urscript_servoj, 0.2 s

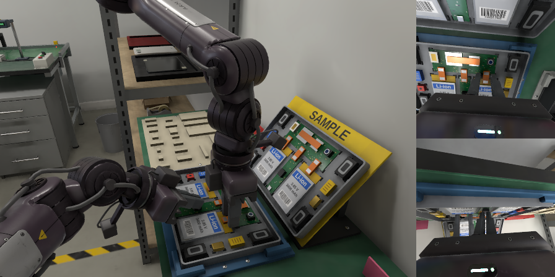R joints 14 19 -76 99 43 -47 23, 452 56 23, 77 25 -59, -30 95 1, 2. L joints 81 5 -110 66 -67 0 -27, 509 9 15, 0 0 -100, 0 -100 0, 23. Torso joints 774. Base. Camera 358 -368 399, 24 85 -47, 96 -28 0
servoj([0.2495, 0.3382, -1.3278, 1.7347, 0.7434, -0.8142, 0.3957]) # right
rq_move(249) # right
servoj([1.4175, 0.0888, -1.9278, 1.1497, -1.1669, 0.0029, -0.4771]) # left
rq_move(202) # left
set_torso([0.774])
set_base([0.000, 0.000, 0.0000])

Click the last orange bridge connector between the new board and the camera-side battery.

servoj([0.2467, 0.3364, -1.3169, 1.7230, 0.7156, -0.8364, 0.4048]) # right
rq_move(241) # right
servoj([1.4240, 0.0897, -1.9245, 1.1512, -1.1732, 0.0079, -0.4778]) # left
rq_move(190) # left
set_base([0.000, 0.000, -0.0003])
